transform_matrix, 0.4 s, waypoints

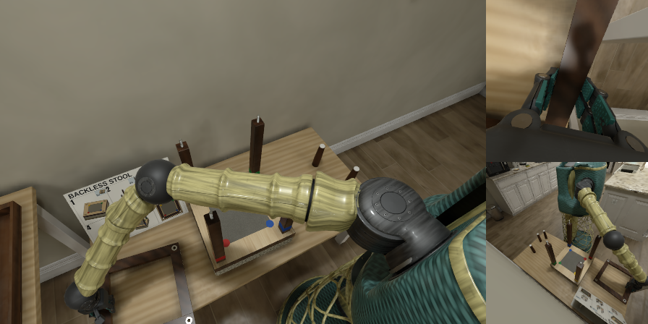R 802 -572 43, 9 -2 -100, 97 -21 9, 42. Base. Camera 445 -172 1181, -32 -50 -80, -85 52 1
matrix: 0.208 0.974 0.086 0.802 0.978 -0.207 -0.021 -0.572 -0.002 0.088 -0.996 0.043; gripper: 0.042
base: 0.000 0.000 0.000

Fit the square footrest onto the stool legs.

matrix: 0.206 0.837 0.507 0.770 0.979 -0.180 -0.099 -0.566 0.008 0.516 -0.856 0.174; gripper: 0.032
